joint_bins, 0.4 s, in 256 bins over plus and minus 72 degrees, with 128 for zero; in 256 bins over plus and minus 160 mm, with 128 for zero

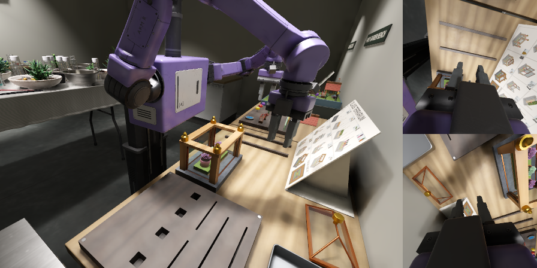R joints 159 -3 15 99 17 -70 146, 493 -134 184, 0 0 -100, -94 34 0, 34. L joints 101 66 104 124 -22 -136 -161, 392 236 205, 0 0 -100, 100 -4 0, 34. Torso joints 746. Base. Camera 489 -619 392, -39 82 -43, 89 45 7

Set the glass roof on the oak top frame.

127 128 128 127 128 128 128 91 128 127 128 127 128 128 128 91 128 128 128 128
